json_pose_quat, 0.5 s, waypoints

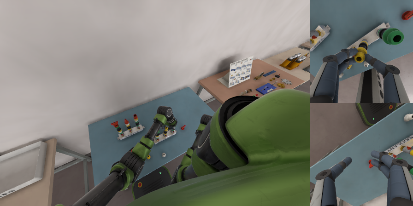R 200 -483 1002, 6 12 -99, 43 90 13, 45, tips 0 -32 145, 12 31 146, -12 30 147. L 368 -270 1002, 10 12 -99, -63 -76 -15, 13, tips 0 13 142, 12 -16 145, -12 -17 145. Base. Camera 96 -32 1788, 55 -26 -79, -43 -90 0
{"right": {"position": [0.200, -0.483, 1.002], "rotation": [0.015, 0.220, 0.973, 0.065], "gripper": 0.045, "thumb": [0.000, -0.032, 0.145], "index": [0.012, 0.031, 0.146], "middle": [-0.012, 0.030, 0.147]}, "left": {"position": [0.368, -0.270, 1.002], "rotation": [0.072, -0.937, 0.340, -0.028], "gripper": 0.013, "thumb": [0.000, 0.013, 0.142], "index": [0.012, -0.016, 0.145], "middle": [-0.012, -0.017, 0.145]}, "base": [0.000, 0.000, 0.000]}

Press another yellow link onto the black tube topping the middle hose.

{"right": {"position": [0.202, -0.485, 1.001], "rotation": [0.014, 0.220, 0.973, 0.066], "gripper": 0.046, "index": [0.012, 0.030, 0.146], "middle": [-0.012, 0.031, 0.147]}, "left": {"position": [0.368, -0.268, 1.004], "rotation": [0.071, -0.937, 0.340, -0.022], "gripper": 0.000, "thumb": [0.000, -0.022, 0.118], "index": [0.012, 0.016, 0.129], "middle": [-0.012, 0.016, 0.129]}}
